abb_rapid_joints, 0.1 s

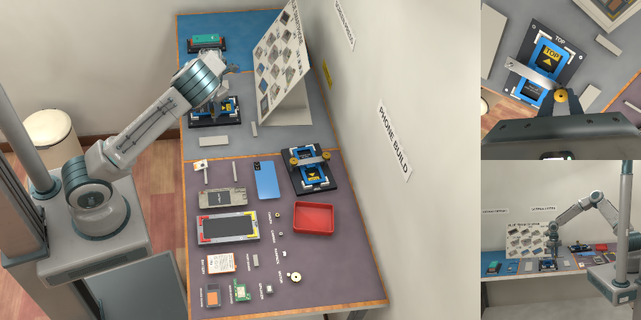R joints 0 53 52 98 -50 55 -130, 498 312 71, 1 0 -100, 38 -92 0, 25. Torso joints 561. Base. Camera 183 -794 1238, 22 58 -78, 94 -35 0
MoveAbsJ [-0.4,52.6,52.3,97.9,-50.4,55.4,-129.7], vmax, fine, tool0;
g_MoveTo 25.4;
Set_torso [560.9];
Set_base [0.0,0.0,0.0];

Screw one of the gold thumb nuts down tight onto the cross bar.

MoveAbsJ [-2.4,50.4,48.8,98.4,-47.2,52.9,-114.1], vmax, fine, tool0;
g_MoveTo 19.2;
